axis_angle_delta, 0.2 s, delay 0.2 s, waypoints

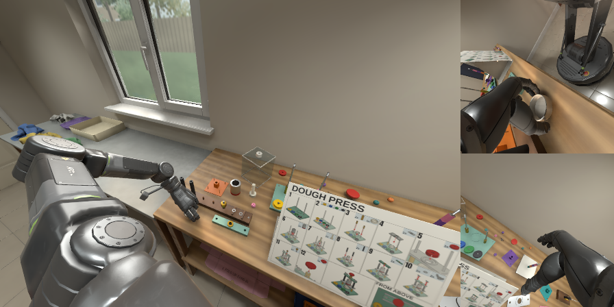R 586 -176 498, 0 0 -100, 96 26 0, 96, tips 15 -12 123, 21 106 124, 4 106 125, -13 107 122, -28 104 102. L 251 457 19, 22 -2 -98, 8 100 0, 69, tips 15 -4 124, 24 -89 125, 7 -89 125, -10 -41 66, -22 -39 60. Base. Head 40 36. Camera 61 58 643, 61 52 -59, 64 -77 0

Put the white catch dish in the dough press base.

right position: 0.0 0.0 0.0; rotation: 0.11 0.98 -0.16 0.2
left position: 0.0 0.0 0.1; rotation: -0.56 -0.83 0.00 0.5; gripper: 5.8; thumb: 0.0 -0.6 0.0; index: 0.0 0.6 0.0; middle: 0.0 0.5 0.0; ring: 0.0 0.0 -0.1; little: 0.0 0.0 0.0
base: 0.0 0.1 0.0
head: -0.1 0.0
